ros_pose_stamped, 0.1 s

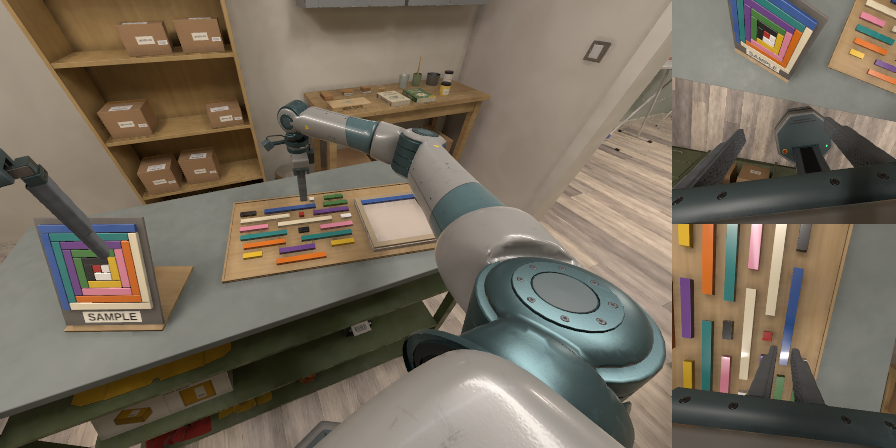R 708 -398 928, 0 0 -100, 88 -47 -1, 23. L 494 123 1183, 0 0 -100, 0 -100 0, 128. Base. Head -40 44. Camera 120 -54 1441, 55 -46 -70, -64 -77 0
right_pose: {position: {x: 0.7081, y: -0.3977, z: 0.9281}, orientation: {x: -0.857, y: -0.515, z: 0.001, w: 0.003}}
right_gripper: {position: 0.0227}
left_pose: {position: {x: 0.4943, y: 0.1233, z: 1.1832}, orientation: {x: -1.000, y: -0.001, z: 0.001, w: 0.001}}
left_gripper: {position: 0.1280}
base: {forward: 0.0000, left: 0.0000, turn_left: 0.000}
head: {pan: -0.692, tilt: 0.765}

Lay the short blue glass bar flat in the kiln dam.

right_pose: {position: {x: 0.7340, y: -0.3574, z: 0.9087}, orientation: {x: -0.857, y: -0.515, z: -0.001, w: 0.001}}
left_pose: {position: {x: 0.4942, y: 0.1236, z: 1.1831}, orientation: {x: -1.000, y: -0.001, z: 0.001, w: 0.000}}
